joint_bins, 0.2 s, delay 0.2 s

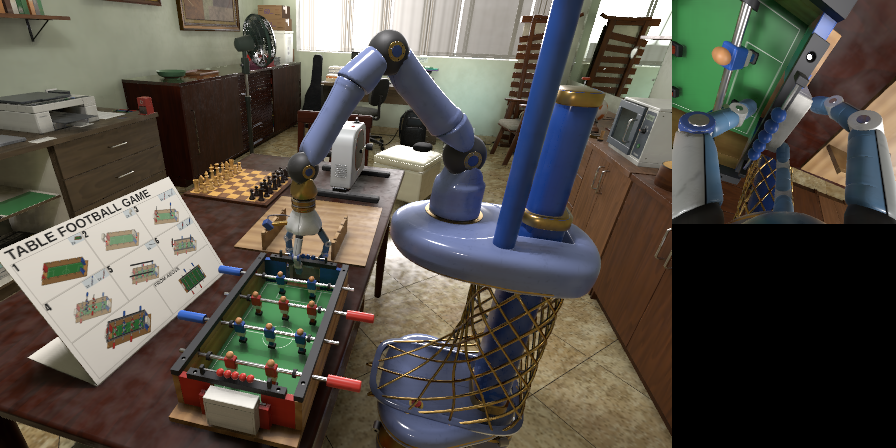R joints -24 38 13 109 -11 34 131, 423 251 83, -1 2 -100, 5 -100 -2, 68, tips 0 -43 146, 38 18 146, -36 19 146. Torso joints 537. Base. Camera 128 1042 620, 23 -86 -45, -96 -27 3

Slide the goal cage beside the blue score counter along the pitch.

126 130 128 125 128 129 129 98 128 128 128 128 129 128 128 128 128 128 128 128 128
